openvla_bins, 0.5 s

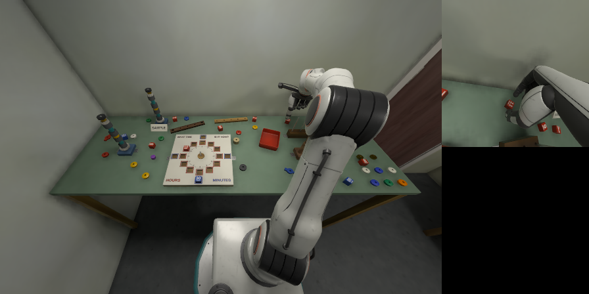R 406 -203 880, -2 65 76, 44 -68 59, 25, tips 22 34 176, 21 99 178, 9 62 105, -14 57 94, -30 56 84. Base. Head 0 50. Camera 1410, 0 -64 -77

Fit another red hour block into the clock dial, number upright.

145 133 143 128 138 139 46 128 128 128 128 128 128 128 128 128 128 128 128 128 128 128 128 128 128 128 128
